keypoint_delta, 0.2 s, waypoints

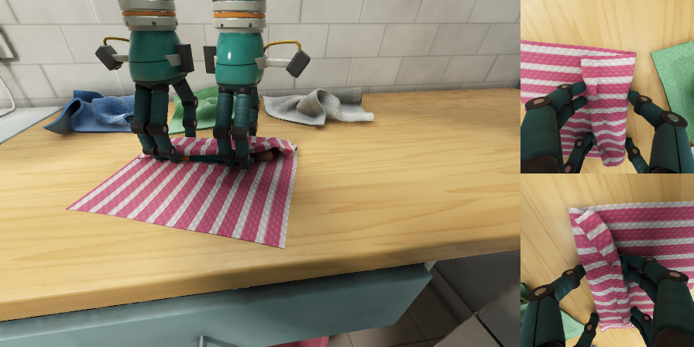R -24 159 301, -1 100 -3, -21 -3 -98, 59, tips 0 -39 146, 12 37 147, -12 37 146. L -127 157 313, 0 100 -1, 19 1 98, 59, tips 0 38 146, 12 -37 146, -12 -37 146. Base. Head -11 35. Camera 1059, 0 57 82, 100 0 0

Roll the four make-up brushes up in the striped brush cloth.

R500500500499499496501499504t500500500i500500500m500499499 L500501500499499495501499504t500500500i500501501 B500500500
